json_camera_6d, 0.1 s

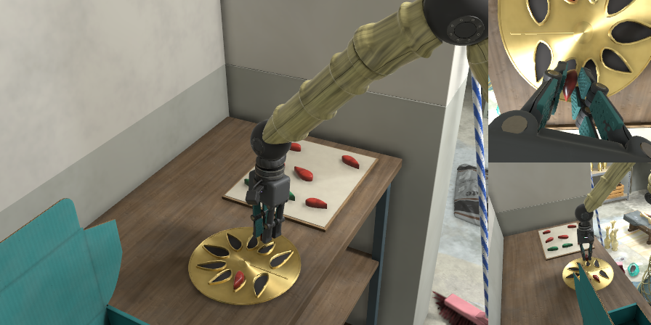R 53 154 1307, -1 87 49, -66 -37 65, 18. Camera 896, -6 -84 -54
{"arm": {"position": [0.053, 0.154, 1.307], "rotation": [-0.750, 0.313, -0.582, -0.661, -0.375, 0.650], "gripper": 0.018}}

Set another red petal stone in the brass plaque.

{"arm": {"position": [0.051, 0.159, 1.306], "rotation": [-0.759, 0.302, -0.577, -0.651, -0.382, 0.656], "gripper": 0.010}}
